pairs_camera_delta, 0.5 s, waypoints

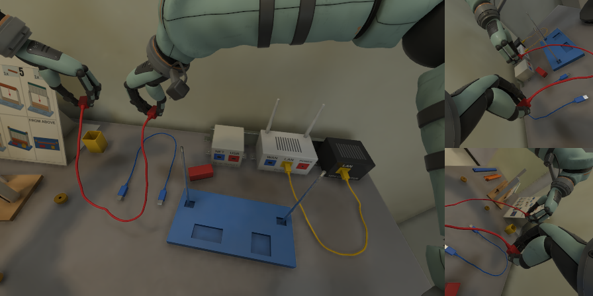R -144 -78 380, -5 54 84, -97 -21 7, 12, tips 13 28 104, 18 52 105, 4 52 105. L -292 -99 385, -10 62 78, -96 16 -25, 12, tips 13 -26 105, 18 -50 106, 3 -51 105. Base. Camera 1248, 8 -67 -73

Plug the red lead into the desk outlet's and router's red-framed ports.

R: position x=+73 y=-47 z=-89 rotation rx=-0.2 ry=-0.6 rz=-1.0 grip=-12 thumb thumb_x=+2 thumb_y=+15 thumb_z=-5 index index_x=+0 index_y=-10 index_z=-4 middle middle_x=+0 middle_y=-6 middle_z=-2 | L: position x=+18 y=-49 z=-95 rotation rx=+1.4 ry=-12.7 rz=-14.1 grip=-12 thumb thumb_x=+2 thumb_y=-18 thumb_z=-6 index index_x=-1 index_y=+11 index_z=-4 middle middle_x=+0 middle_y=+6 middle_z=-3
